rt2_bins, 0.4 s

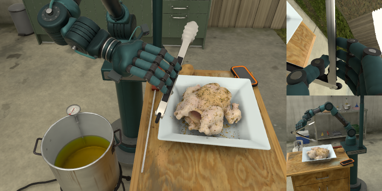R 677 247 1172, 33 90 -27, 46 9 88, 8, tips 0 -16 144, 35 10 146, 12 10 146, -12 10 146, -35 10 146. Camera 1135 250 1534, -73 -10 -67, -11 99 -3

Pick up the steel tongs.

0 86 146 139 87 112 166 255 128 128 128 128 128 128 128 128 128 128 128 128 128 128 128
